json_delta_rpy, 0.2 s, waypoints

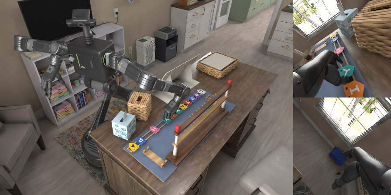R 429 76 1149, 0 0 -100, 100 0 0, 96, tips 15 -12 123, 21 106 124, 4 106 125, -13 107 122, -28 104 102. L 57 607 836, -5 -14 -99, -95 31 0, 31, tips 15 -15 125, 15 -78 125, 6 -43 74, -10 -40 66, -21 -39 59. Base. Camera 1067 950 1838, -70 -35 -62, -43 90 -1

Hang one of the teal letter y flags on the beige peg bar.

{"right": {"position": {"x": -0.2, "y": 0.1, "z": 0.0}}, "left": {"position": {"x": -0.2, "y": -0.1, "z": -8.9}, "rotation": {"roll": 0.1, "pitch": 0.0, "yaw": 0.0}, "thumb": {"thumb_x": 0.0, "thumb_y": 0.2, "thumb_z": 0.0}, "index": {"index_x": 0.0, "index_y": -0.3, "index_z": 0.0}, "middle": {"middle_x": 0.0, "middle_y": 0.0, "middle_z": 0.1}, "ring": {"ring_x": 0.0, "ring_y": -0.2, "ring_z": -0.7}, "little": {"little_x": 0.3, "little_y": 0.1, "little_z": 0.1}}, "base": {"forward": -0.2, "left": 0.1, "turn_left": 0.0}}
